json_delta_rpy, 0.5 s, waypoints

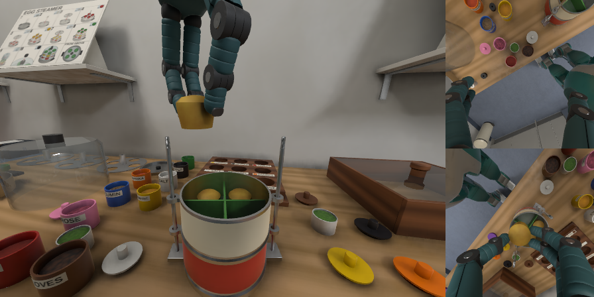R 349 65 240, -4 -6 -100, 72 69 -7, 31, tips 0 -25 145, 12 24 146, -12 22 146. L 287 310 286, -1 1 -100, -57 -82 0, 126, tips 0 82 142, 12 -81 143, -12 -81 142. Base. Head 9 14. Camera 198 18 230, 96 16 -24, 16 -99 0

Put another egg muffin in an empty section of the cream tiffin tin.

{"right": {"position": {"x": 2.5, "y": -2.8, "z": -0.6}, "rotation": {"roll": 0.2, "pitch": 0.2, "yaw": 0.0}, "grip": 0.22, "thumb": {"thumb_x": 0.0, "thumb_y": 1.3, "thumb_z": -0.6}, "index": {"index_x": 0.0, "index_y": -3.1, "index_z": -0.6}, "middle": {"middle_x": 0.0, "middle_y": 0.3, "middle_z": 0.1}}, "left": {"position": {"x": 2.6, "y": -3.0, "z": 0.1}, "rotation": {"roll": 0.2, "pitch": 0.2, "yaw": 0.0}, "thumb": {"thumb_x": 0.0, "thumb_y": 0.8, "thumb_z": 0.3}, "index": {"index_x": 0.0, "index_y": -0.2, "index_z": -0.1}, "middle": {"middle_x": 0.0, "middle_y": 0.1, "middle_z": 0.1}}, "base": {"forward": 1.2, "left": -1.5, "turn_left": 0.0}}
